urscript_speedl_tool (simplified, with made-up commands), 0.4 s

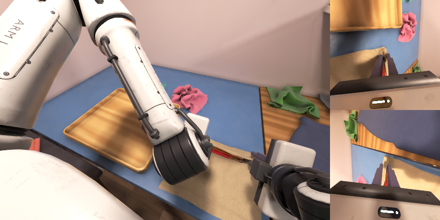R 252 357 189, 30 72 63, -30 69 -66, 16. L 97 358 261, 29 72 63, 30 -69 65, 16. Base. Head 32 42. Camera 398, 0 67 74, 100 0 0

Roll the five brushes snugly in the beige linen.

right: speedl(in_tool([0.000, 0.006, -0.006, -0.03, -0.01, 0.01]), a=5)
right: rq_move(223)
left: speedl(in_tool([0.000, -0.005, -0.006, 0.04, 0.00, 0.00]), a=5)
left: rq_move(223)
set_base([0.000, 0.000, 0.000])
set_head([0.00, 0.00])
